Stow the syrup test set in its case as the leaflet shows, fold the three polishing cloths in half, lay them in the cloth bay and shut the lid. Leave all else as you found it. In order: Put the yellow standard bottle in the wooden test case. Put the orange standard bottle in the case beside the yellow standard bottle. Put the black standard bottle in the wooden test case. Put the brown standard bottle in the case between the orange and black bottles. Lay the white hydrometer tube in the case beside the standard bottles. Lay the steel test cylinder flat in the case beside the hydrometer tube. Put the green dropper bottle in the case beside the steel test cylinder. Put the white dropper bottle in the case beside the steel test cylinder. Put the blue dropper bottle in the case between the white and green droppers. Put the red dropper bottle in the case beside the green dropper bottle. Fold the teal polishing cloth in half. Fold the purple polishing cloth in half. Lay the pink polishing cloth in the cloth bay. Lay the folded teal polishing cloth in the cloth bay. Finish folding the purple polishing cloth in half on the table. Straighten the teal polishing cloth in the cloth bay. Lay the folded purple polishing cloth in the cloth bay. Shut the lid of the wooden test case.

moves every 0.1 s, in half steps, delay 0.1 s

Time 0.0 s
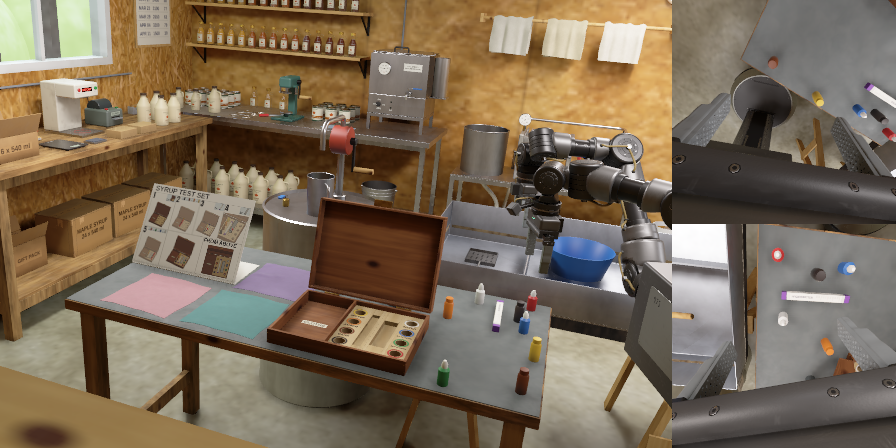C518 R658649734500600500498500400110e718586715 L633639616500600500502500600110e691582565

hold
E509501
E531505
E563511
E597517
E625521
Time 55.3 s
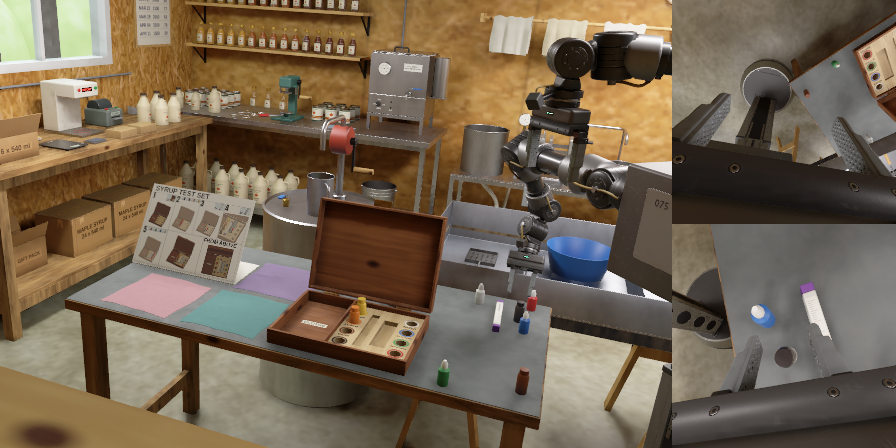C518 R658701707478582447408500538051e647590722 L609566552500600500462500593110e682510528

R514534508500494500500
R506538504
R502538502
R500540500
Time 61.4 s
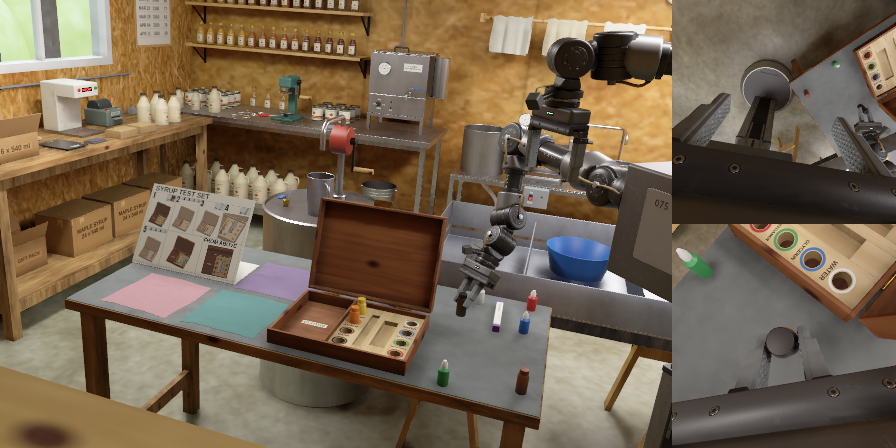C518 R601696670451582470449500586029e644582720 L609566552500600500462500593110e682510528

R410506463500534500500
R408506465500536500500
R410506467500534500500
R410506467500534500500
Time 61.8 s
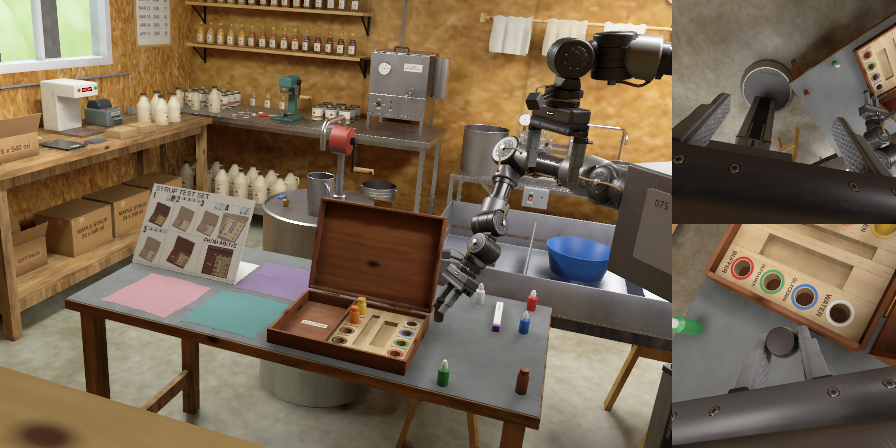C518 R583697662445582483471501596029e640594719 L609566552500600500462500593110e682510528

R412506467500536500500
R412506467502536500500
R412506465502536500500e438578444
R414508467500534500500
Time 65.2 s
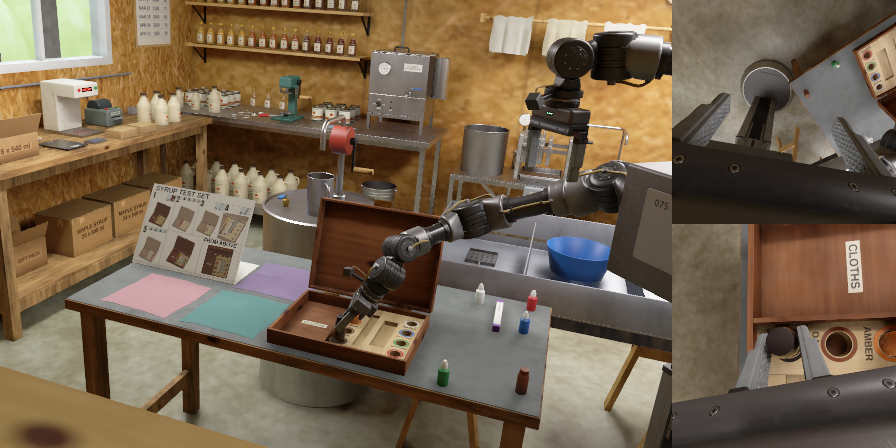C518 R514709651444582510518501598029e605631676 L609566552500600500462500593110e682510528

R502518498
R502520500
R500518500
R500516500
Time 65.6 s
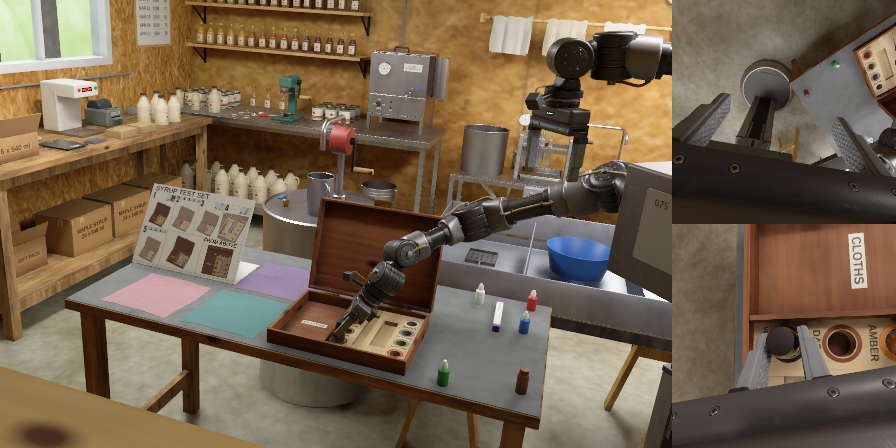C518 R514713651444582510518501598029e605633675 L609566552500600500462500593110e682510528

R500512500
R502508500
hold
hold
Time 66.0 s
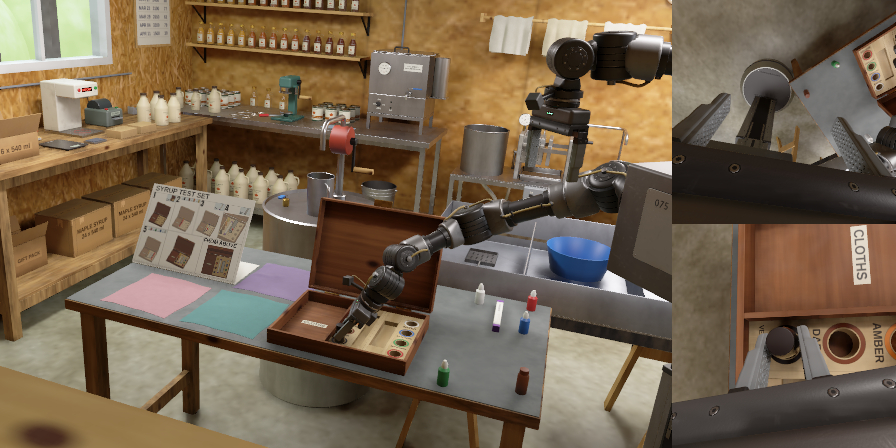C518 R514716651444582510518500598029e605634674 L609566552500600500462500593110e682510528

hold
R500500498500500500513
hold
hold
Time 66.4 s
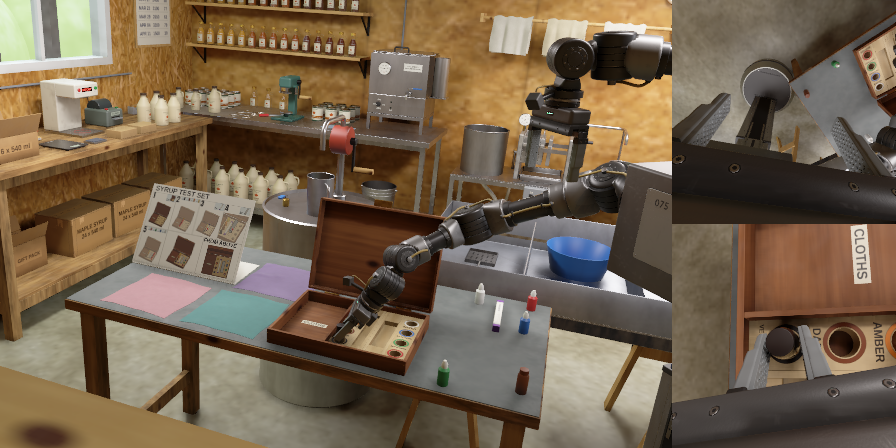C518 R515716651444582510518500598039e605634674 L609566552500600500462500593110e682510528

hold
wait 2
R500494500
R500488500
R502478500
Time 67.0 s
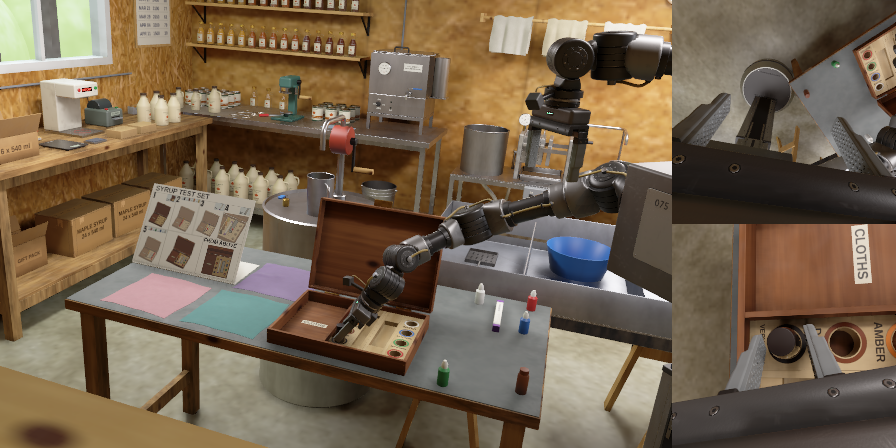C518 R514715651444582510518500598042e605634674 L609566552500600500462500593110e682510528

R504470500
R504458500
R508452498500498500500
R518454492502496500500
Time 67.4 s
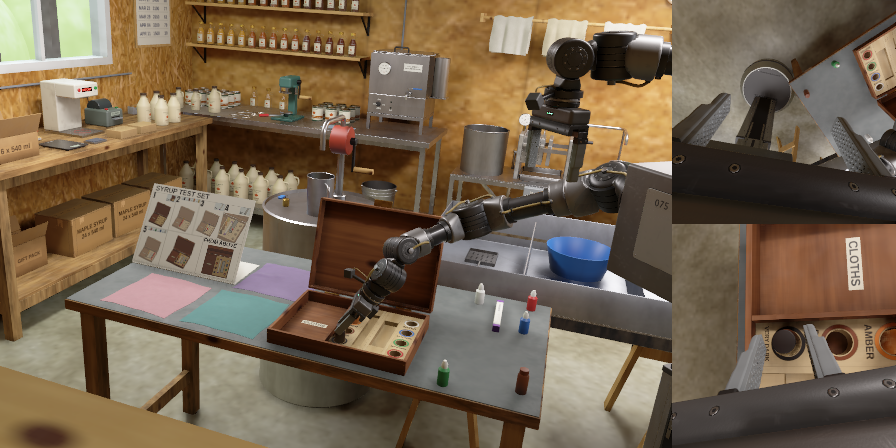C518 R515708651443582510518501598042e605631677 L609566552500600500462500593110e682510528

R530460488500494500503
R546470478500490500500
R560478474500484500500
R576488467500480500500
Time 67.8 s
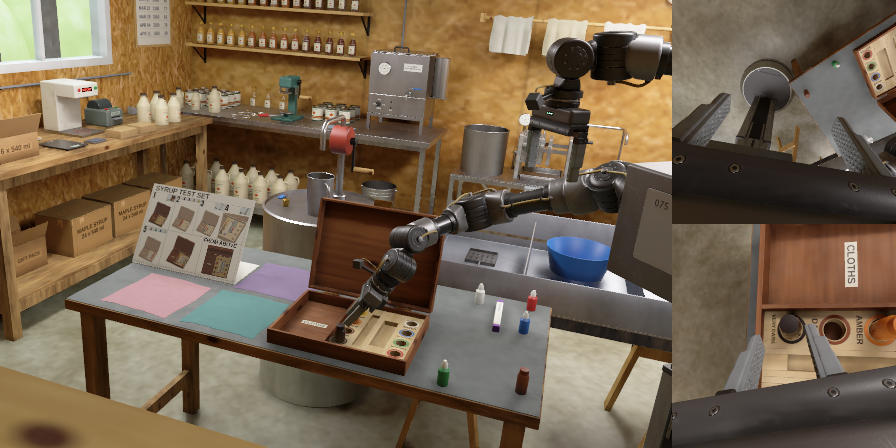C518 R520701648443582508514500599045e608628683 L609566552501600500462500593110e682510528

R584492465500480500503
R590496461500478498500
R588498461500476498500
R586498461500474500500
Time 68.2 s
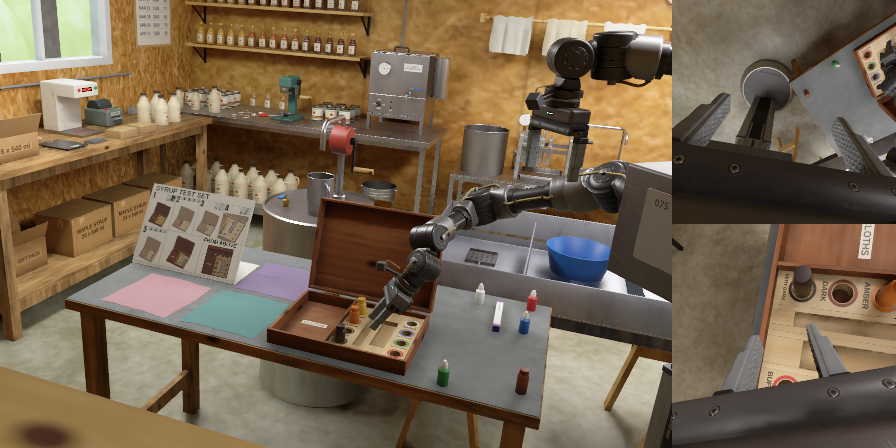C518 R536699642442582500500500600048e613626692 L609566552500600500462500593110e682510528

R584500465500472500500
R580500467500470498500
R576500469500468498500
R572502471498466500500
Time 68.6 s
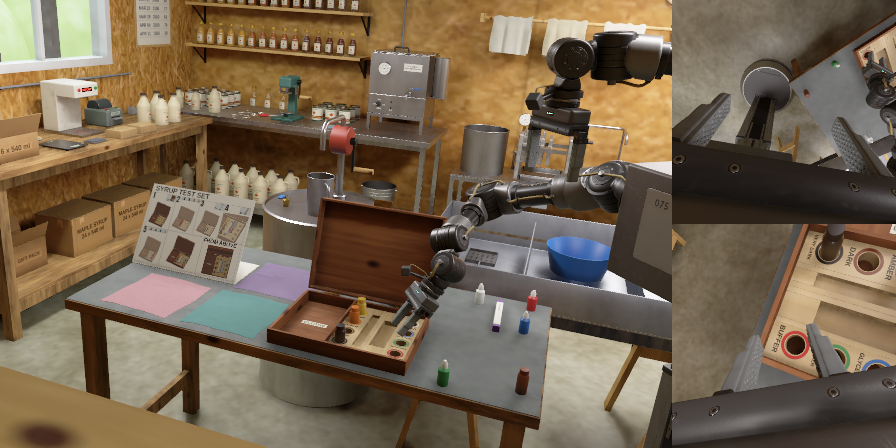C518 R553699634444582490481500598048e619624698 L609566552501600500462500593110e682510528

R570502472498464500500
R570502472500462500500
R570502474500462500500
R570504474500462500500
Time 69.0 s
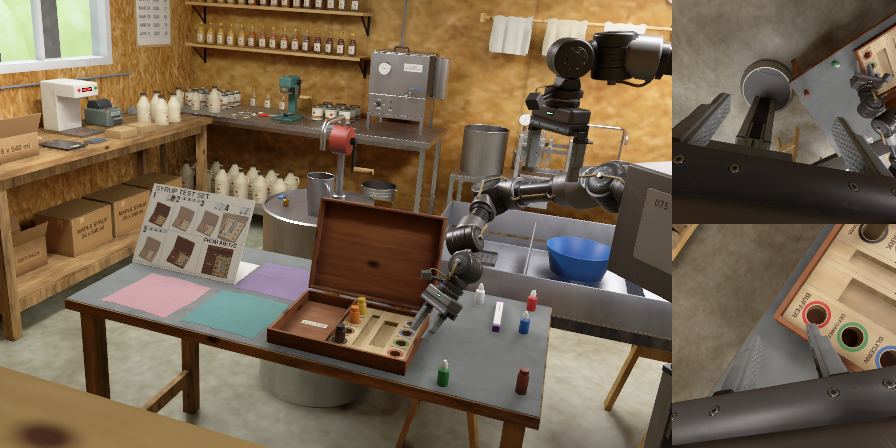C518 R568699629448582476458500591048e624621704 L609566552500600500462500593110e682510528

R570502474500464500500
R570502472498464500500
R572502475498462498500
R570502474500462500500
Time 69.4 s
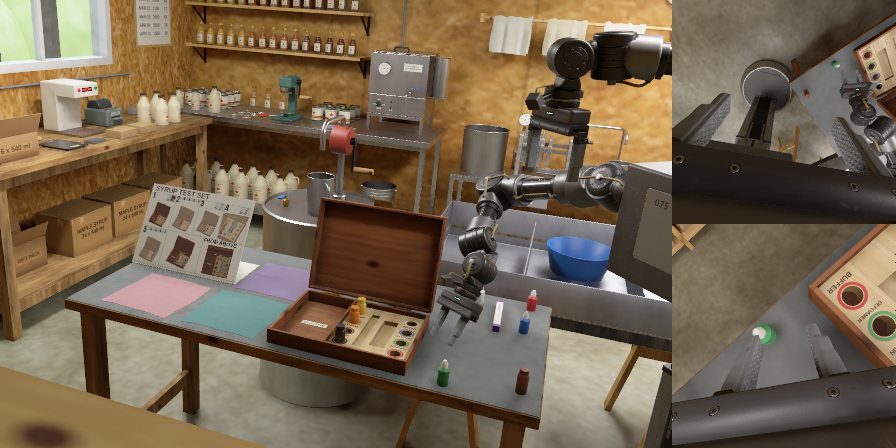C518 R583700623457582462434500575048e628619707 L609566552500600500462500593110e682510528

R570502474500462500500
R572504475500462500500
R572502477500462500500
R572502475500464500500
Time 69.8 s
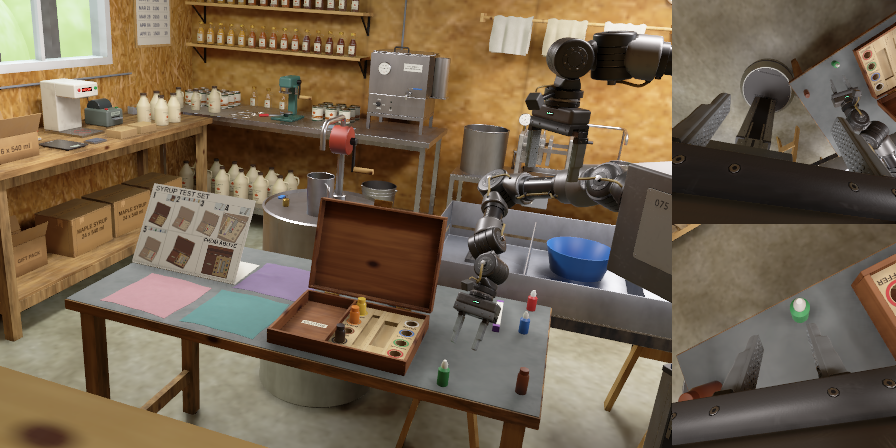C518 R596701619467582453418500558048e630618709 L609566552500600500462500593110e682510528

R572502477500464498500
R572504477500464498500
R572502477500462500500
R572502477500462500500e494506494
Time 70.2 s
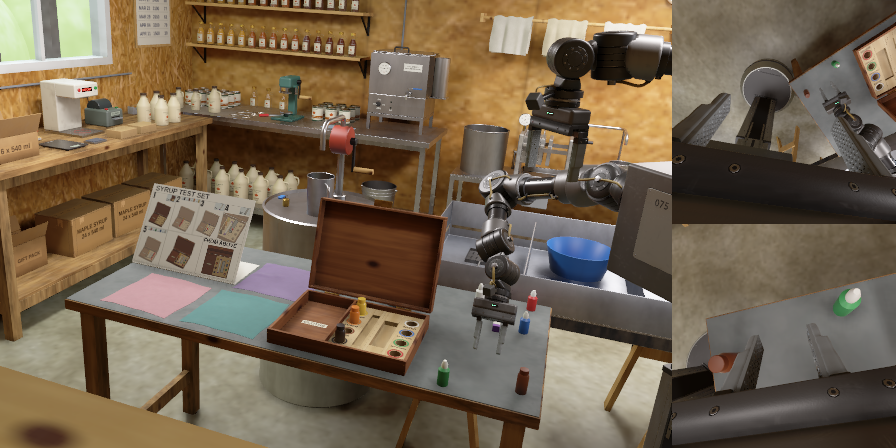C518 R612701613481582446405500533048e631619710 L609566552500600500462500593110e682510528

R572502477500462500500
R570504478500464500500
R568506480500466498500
R560510482500470498500
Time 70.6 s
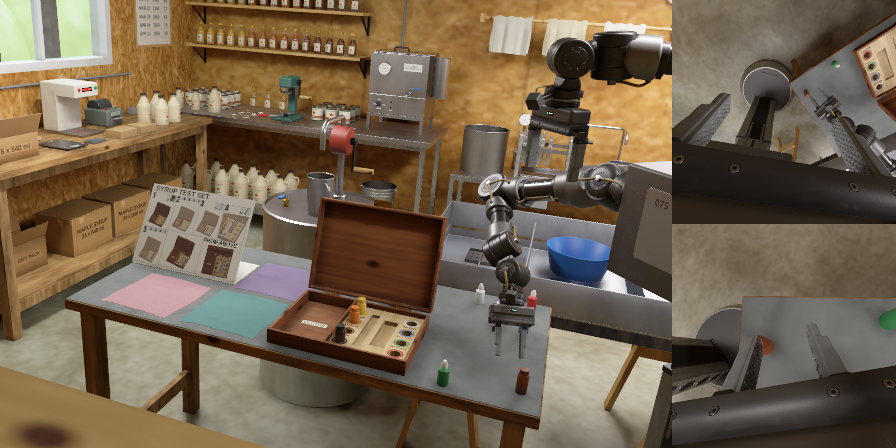C518 R626702609495582443400499508048e630621708 L609566552500600500462500593110e682510528

R546516486500476500500
R532524490500484500500
R518530494500490500500
R508534498
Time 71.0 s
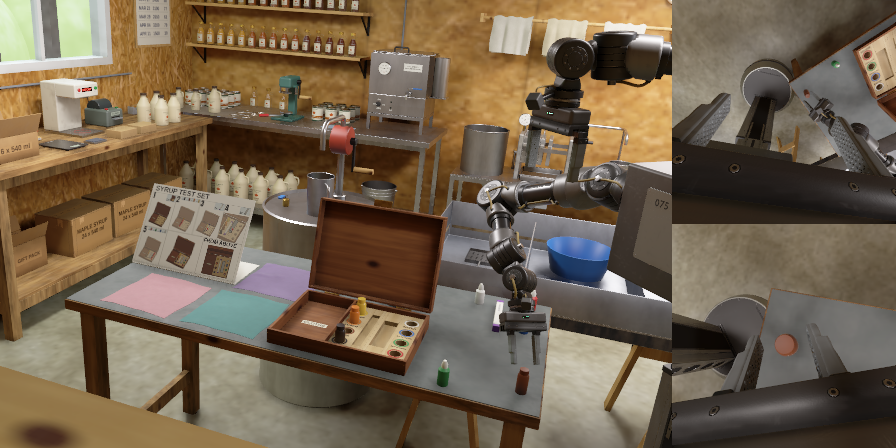C518 R635705606504582443400500493048e630625706 L609566552500600500462500593110e682510528

R504536500
R500536500
R500536500
R500530500
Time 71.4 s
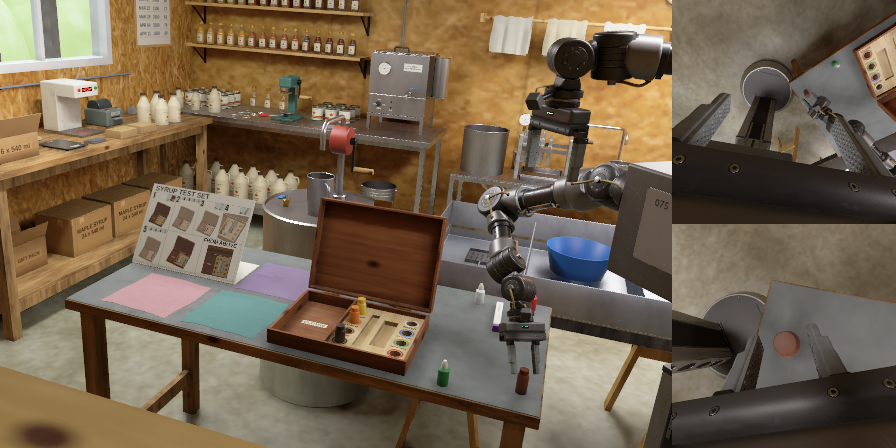C518 R635713606505582443400500491048e631630705 L609566552500600500462500593110e682510528

R500526500
R500518500
R500510500
R500504500
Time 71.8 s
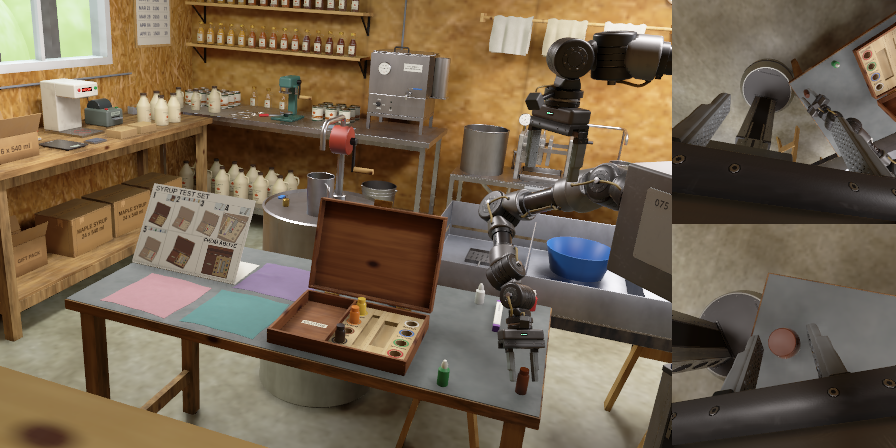C518 R635717606505582443400500491048e632633704 L609566552500600500462500593110e682510528

hold
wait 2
R500500500500500500497
hold
hold
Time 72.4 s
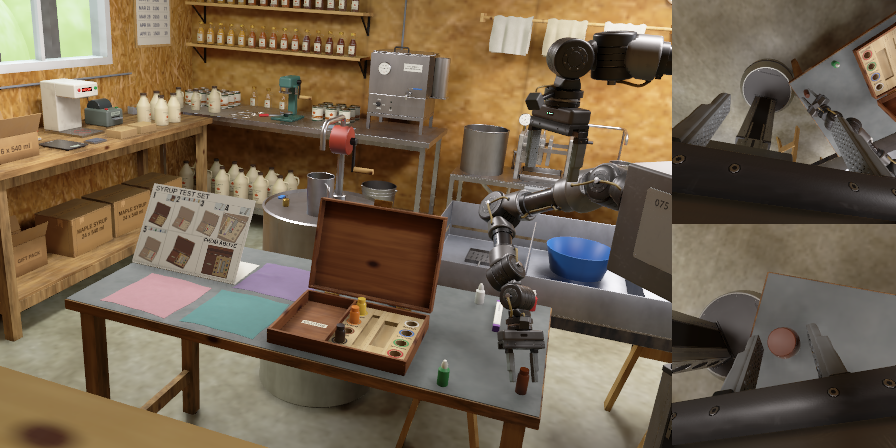C518 R635718606505582443400500492048e632633703 L609566552500600500462500593110e682510528

R500500500500500500497
hold
R500500500500500500497
hold
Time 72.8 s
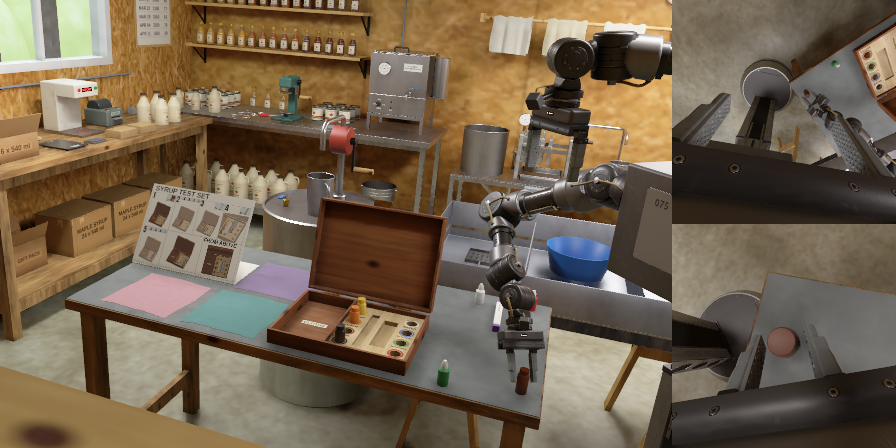C518 R635718606505582443400500491043e632633704 L609566552500600500462500593110e682510528

R500498498500500500497
hold
R500500498500500500497
R500500500
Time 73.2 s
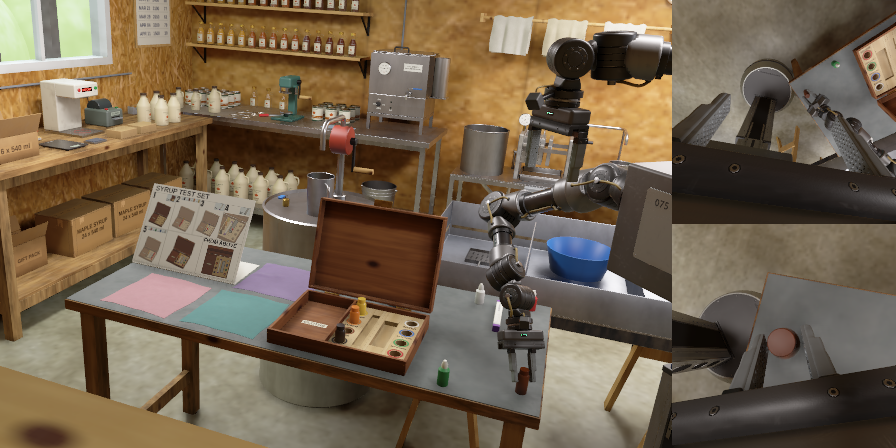C518 R635718606505582443400500491034e632633703 L609566552500600500462500593110e682510528

R500500500500500500497
hold
R502500500500500500497
hold
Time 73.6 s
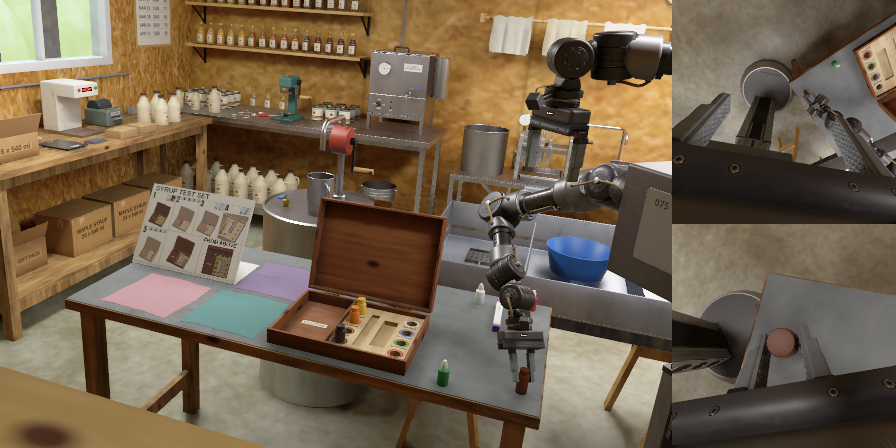C518 R635718606505582443400500491030e632633703 L609566552500600500462500593110e682510528

hold
R500500500500500500497
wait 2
R500494500
R500488500
R500478500
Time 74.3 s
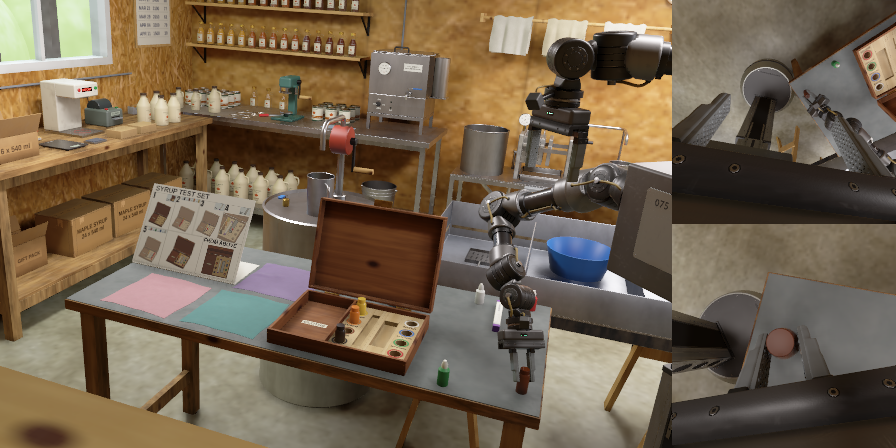C518 R635717606505582443400500492029e632633704 L609566552500600500462500593110e682510528

R498470500500502500500
R492464504500504500500
R484462508500510500500
R472464514500516500500
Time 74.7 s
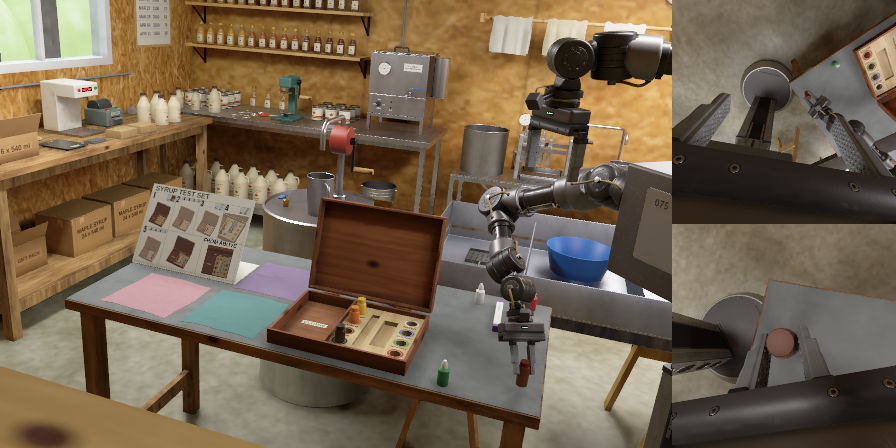C518 R634711607504582443400500493029e631630705 L609566552500600500462500593110e682510528

R462470520500524500500
R450478528500530500500
R444482532500534500500
R440484534500536500500
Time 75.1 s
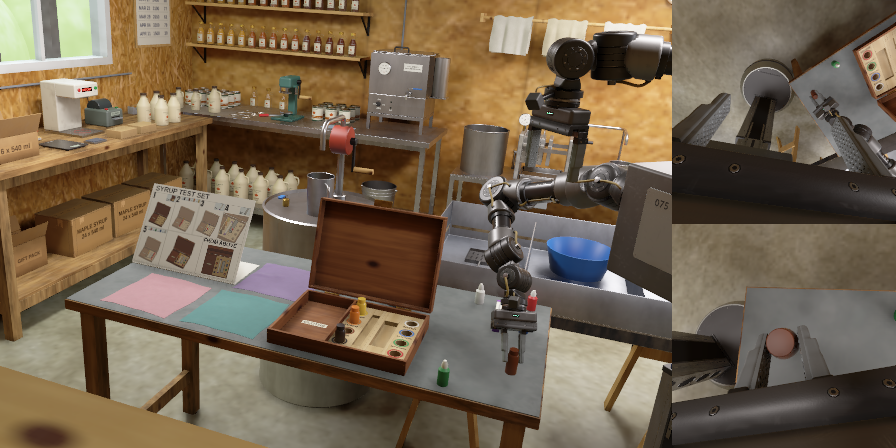C518 R626706611494582443401500511029e632623709 L609566552500600500462500593110e682510528

R440486532500536500500
R438486534500536500500
R438486536500538500500
R438486536500538502500
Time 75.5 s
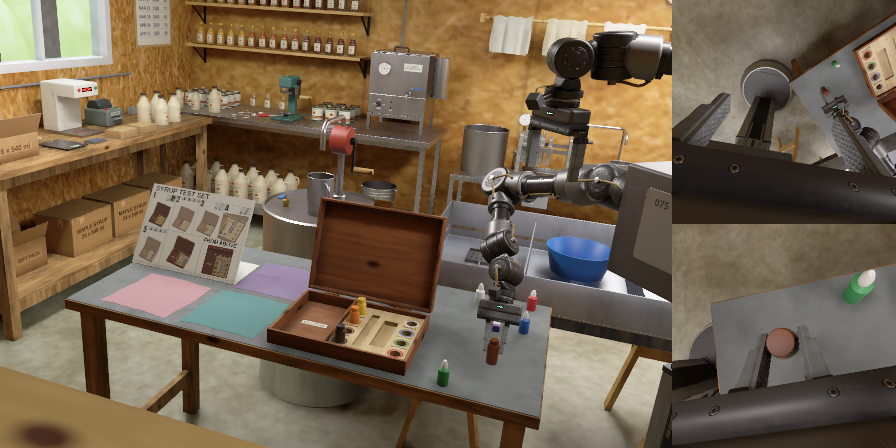C518 R614703618480582446406500535029e633617712 L609566552500600500462500593110e682510528

R440486536500538502500
R440486536500536500500
R438484536500538500500
R440486536500538500500
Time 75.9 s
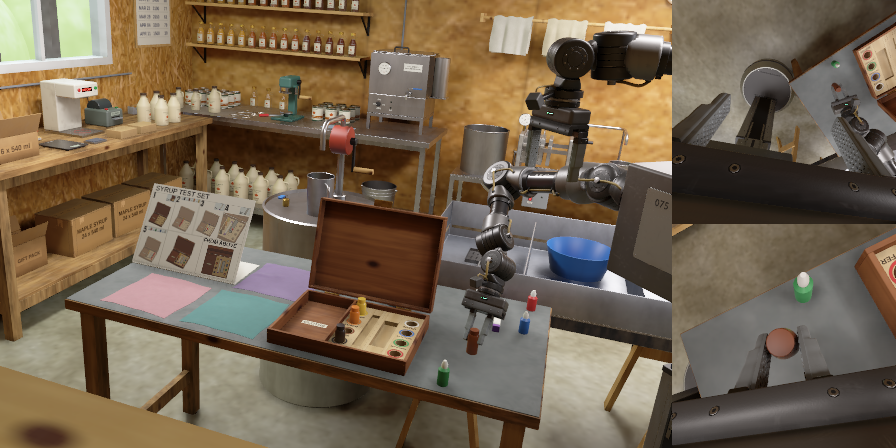C518 R603700624468582452417500556029e634612713 L609566552500600500462500593110e682510528

R440488536500538500500
R440492534500536500500
R442496530500536502500
R444500530500536502500
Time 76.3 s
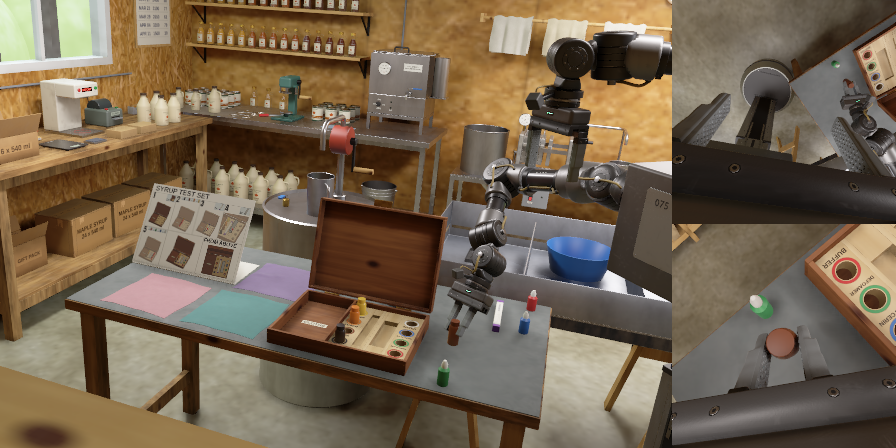C518 R589698632456582463436501577029e634610714 L609566552500600500462500593110e682510528

R446502528500538500500
R446502530500538500500
R446502530500538500500
R444504530502538500500
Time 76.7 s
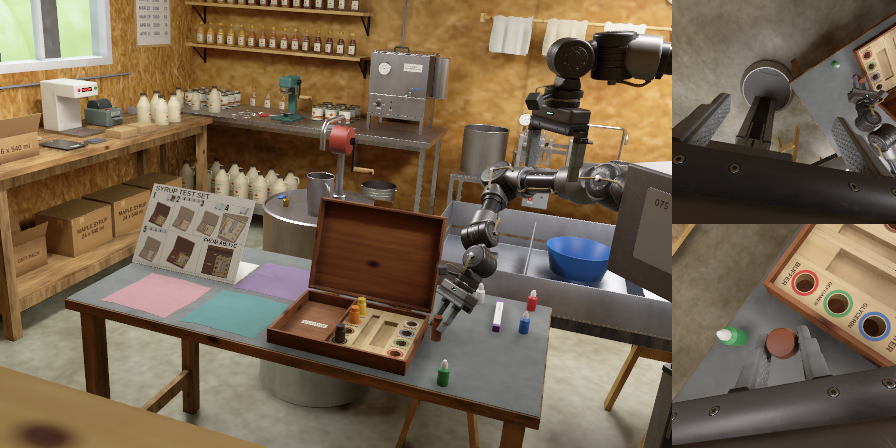C518 R580699637449582474455501589029e632612712 L609566552500600500462500593110e682510528

R446504530502536500500
R448504528500536500500e476514480
R448502530500538500500
R448502528500538500500
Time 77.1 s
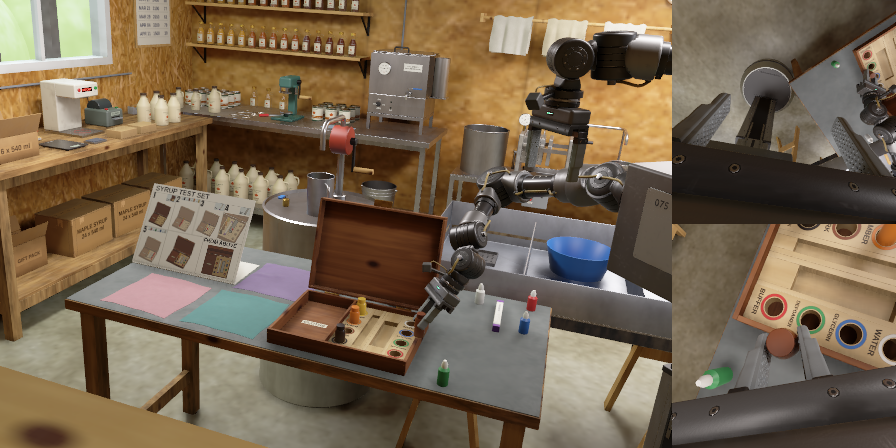C518 R567700644444582489482501598029e628616709 L609566552500600500462500593110e682510528

R448504530502536500500
R448504530502536500500
R448502530500536500500
R448502528500536500500
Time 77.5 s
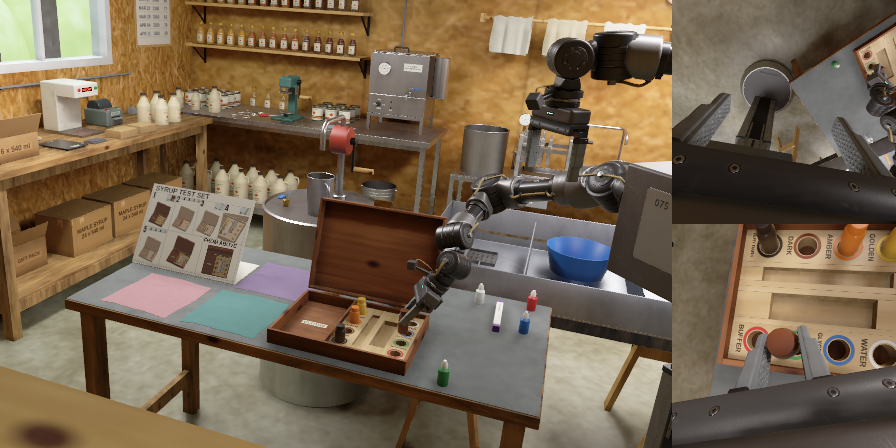C518 R557701650443582504508500600029e623620704 L609566552500600500462500593110e682510528

R450506530500534500500
R450506528500530500500
R450506526502522500500
R448506524502514500500
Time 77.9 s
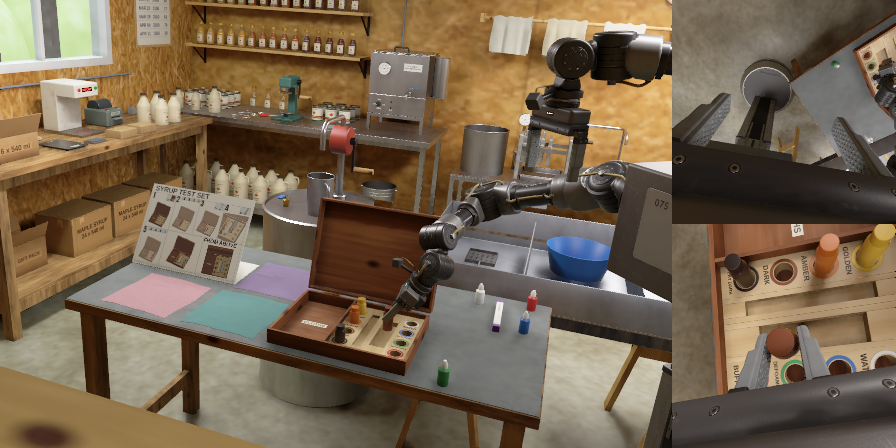C518 R547702656445582516529501596029e618624697 L609566552500600500462500593110e682510528

R448508522500508500500
R448508522500504502500
R452510518
R458508516
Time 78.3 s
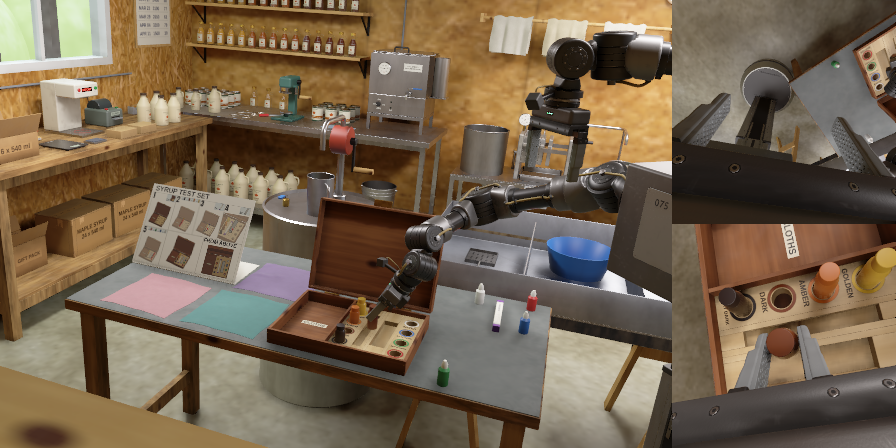C518 R536704660446582520534500594029e615626693 L609566552500600500462500593110e682510528

R466506512
R478504508
R486502506
R494500504
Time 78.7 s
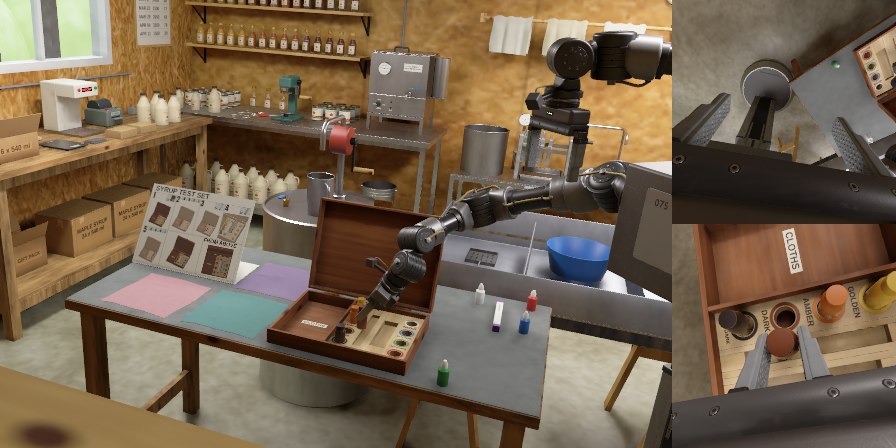C518 R530705662446582519534500594029e613627690 L609566552500600500462500593110e682510528

hold
hold
hold
R496500500
R490502504
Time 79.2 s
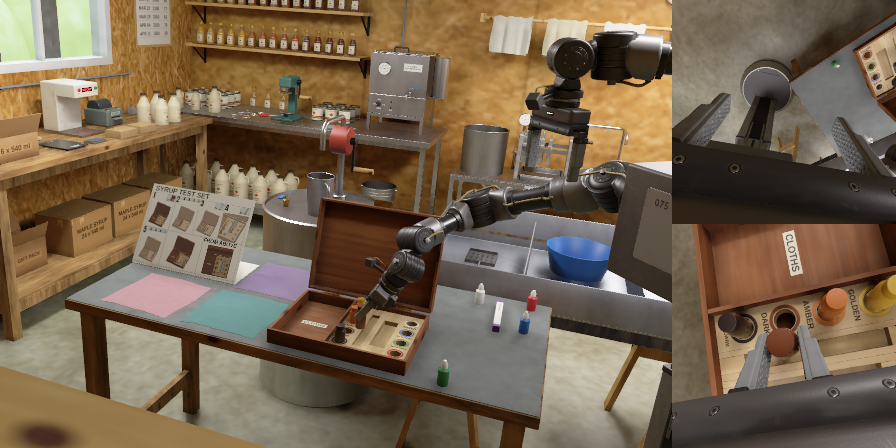C518 R529705663446582520534500594029e612627690 L609566552500600500462500593110e682510528

R480504506
R472504510
R468506512
R468506512
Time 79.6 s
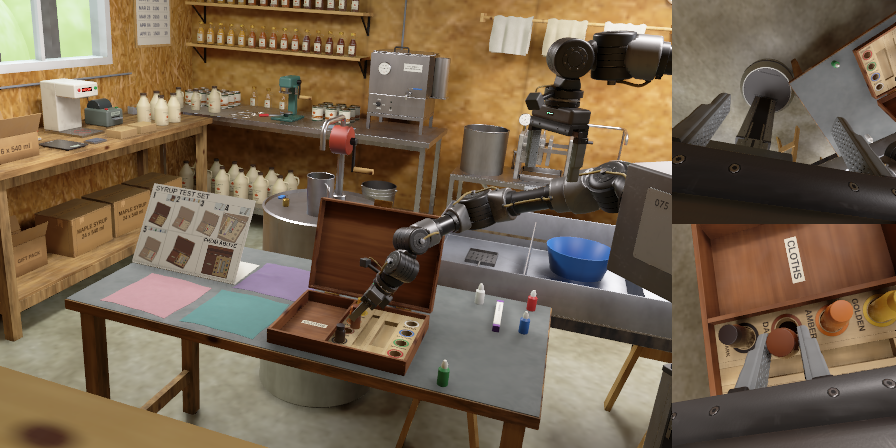C518 R525706665446582520534500594029e611627688 L609566552500600500462500593110e682510528

R476506508
R484506504
R494508504
R498510500
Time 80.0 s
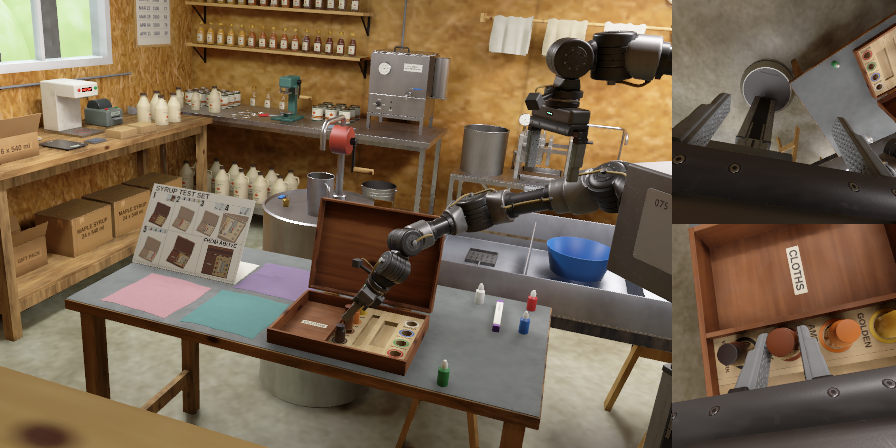C518 R520708666446582520534500594029e609628685 L609566552500600500462500593110e682510528

R502514500
R502516498
R502518498
R500518500
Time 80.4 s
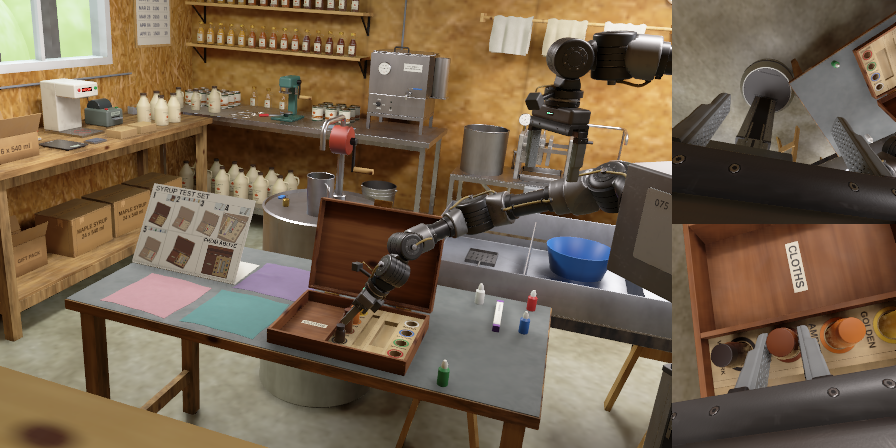C518 R520710666446582520534500594029e609630684 L609566552500600500462500593110e682510528

R500518500
R500516500
R502512498
R500508500
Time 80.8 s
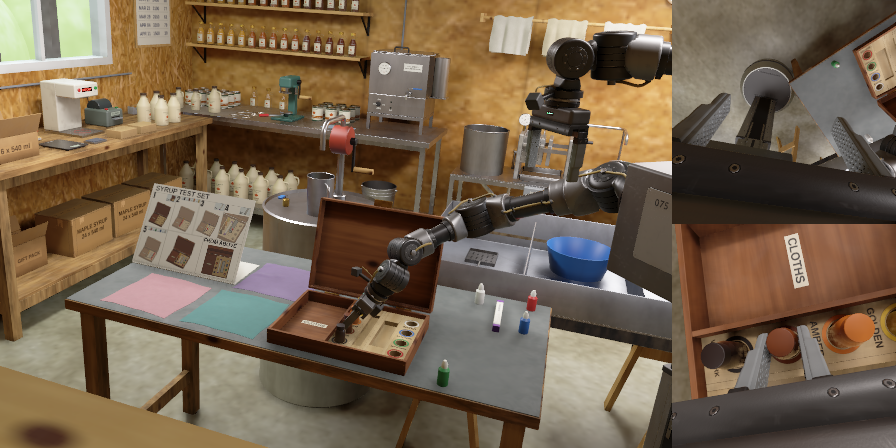C518 R520715666446582520534500594029e609631682 L609566552500600500462500593110e682510528

hold
hold
hold
R502500500500500500513
hold
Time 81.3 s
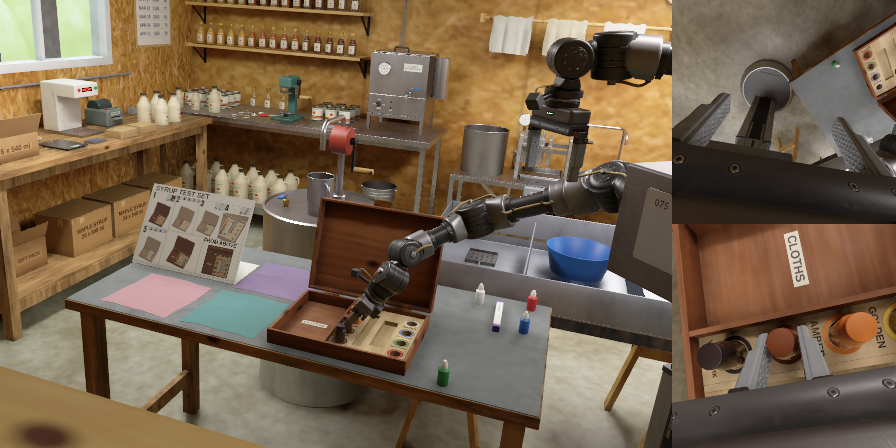C518 R520715666446582520534500594029e609632681 L609566552500600500462500593110e682510528

hold
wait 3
R500494500
R500488498
R502478498
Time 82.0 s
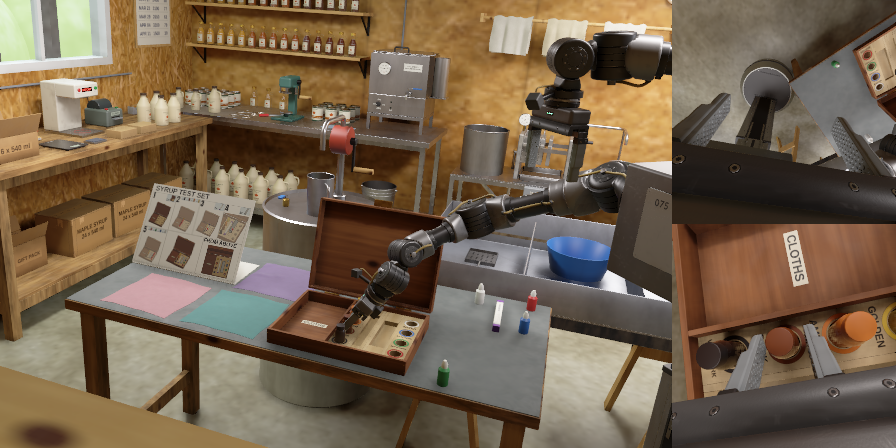C518 R520715666446582520534500594042e609632682 L609566552500600500462500593110e682510528

R502470498
R504460500
R506452500
R516452498500496498500
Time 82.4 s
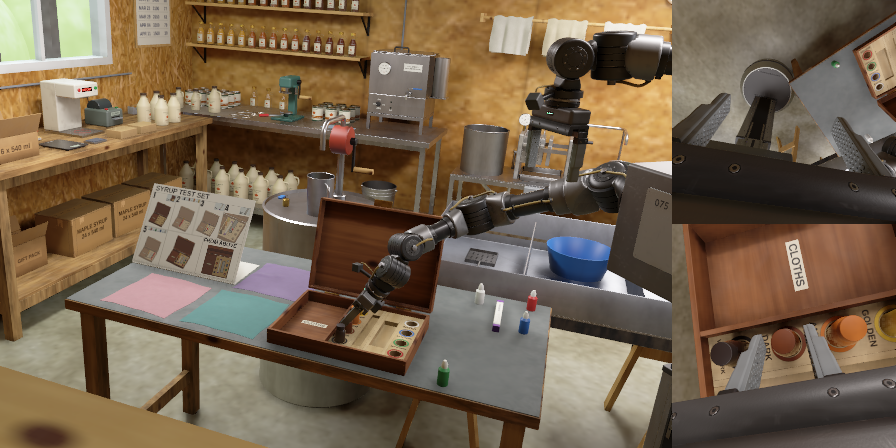C518 R521710666446582520534500594042e609629684 L609566552500600500462500593110e682510528

R528456496500492496500
R546468494498488494500
R562474494498482494500
R578484493498476492500
